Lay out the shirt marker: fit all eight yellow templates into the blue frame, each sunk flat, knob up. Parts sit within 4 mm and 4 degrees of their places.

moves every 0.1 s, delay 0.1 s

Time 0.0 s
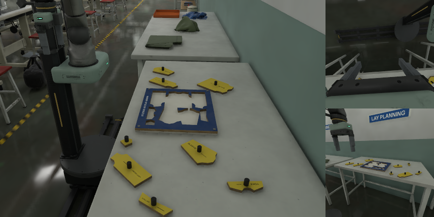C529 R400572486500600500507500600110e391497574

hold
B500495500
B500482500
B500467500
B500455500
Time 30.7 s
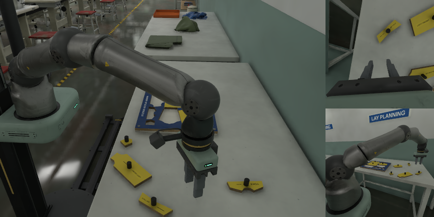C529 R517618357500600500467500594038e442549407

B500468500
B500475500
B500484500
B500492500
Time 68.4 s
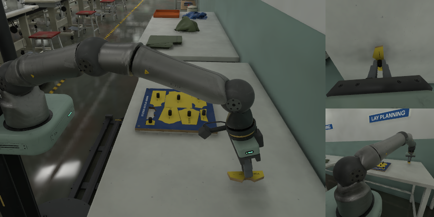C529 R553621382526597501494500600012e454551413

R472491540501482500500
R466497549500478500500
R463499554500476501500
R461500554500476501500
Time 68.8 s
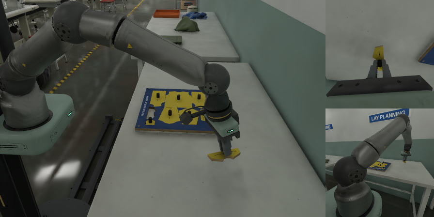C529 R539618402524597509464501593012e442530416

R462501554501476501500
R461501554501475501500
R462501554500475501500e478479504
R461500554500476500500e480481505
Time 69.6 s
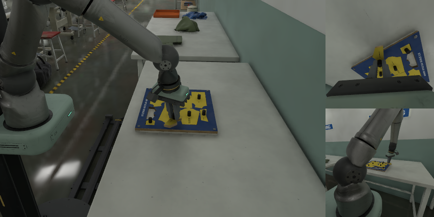C529 R505619449512597522410501544012e424510423

R462500551501477501500
R465501547501478500500
R473503537500483500500
R483505525500489501500
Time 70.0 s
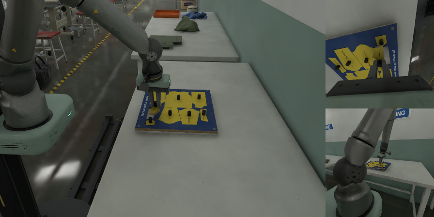C529 R490619469504597525401501514012e421507428

R491508513501494501500
R496510504
R500511501
R501510500
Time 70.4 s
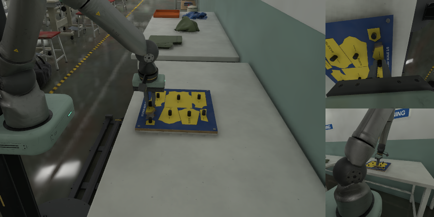C529 R487623473502597526400500509012e424508428

R500507500
R500503500
hold
hold
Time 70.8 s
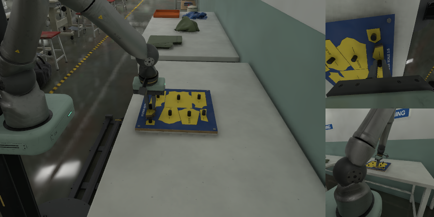C529 R487625473502597526400500509012e425509428

R500500499
hold
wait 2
R501501499
R501502499
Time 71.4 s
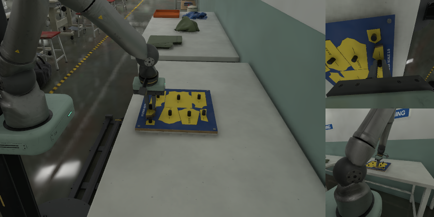C529 R488626472502597526400500509012e425509428

R500502499
R500503500
R500505500
R500506500
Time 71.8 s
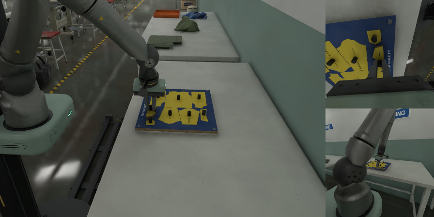C529 R488627472502597526400500509012e426510427

R500505500
R500505500
R500505500
hold
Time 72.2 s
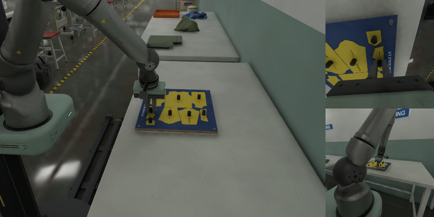C529 R488629472502597526400500509012e427511427

R500501500
R500500500
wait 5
R500500500500499500526
hold
hold
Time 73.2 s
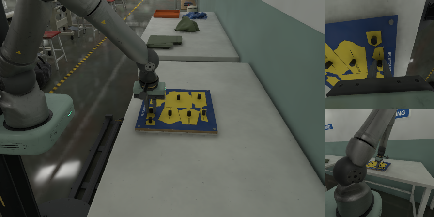C529 R488629472502597526400500508038e428511427

hold
R500497500
R500491500
R500480500
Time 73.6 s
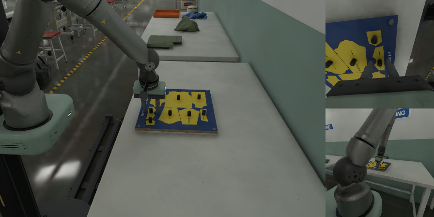C529 R488628472502597526400500508038e426510427

R500469500
R500460500
R500455500
R500455500500500500500
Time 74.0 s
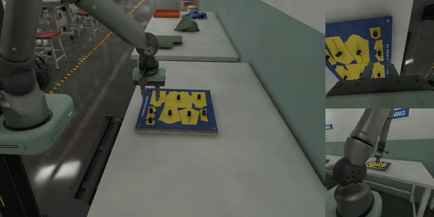C529 R488611472502597526400500508038e416504430

R500458501
R500466501
R500477500
R500488500
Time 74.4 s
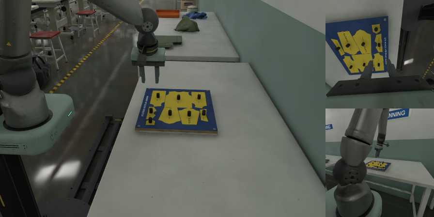C529 R488596472502597526400500508038e409499434

R500495500
hold
hold
hold
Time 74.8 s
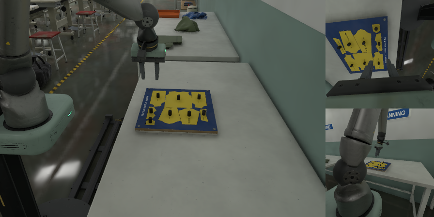C529 R488595472502597526400500508038e408499434

hold
hold
hold
hold
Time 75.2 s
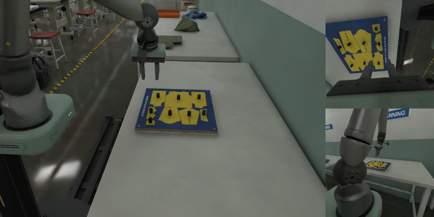C529 R488595472502597526400500508038e408499434

hold
hold
hold
hold
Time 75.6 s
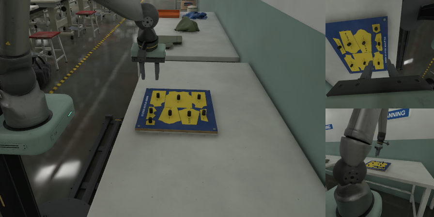C529 R488595472502597526400500508038e408499434

done
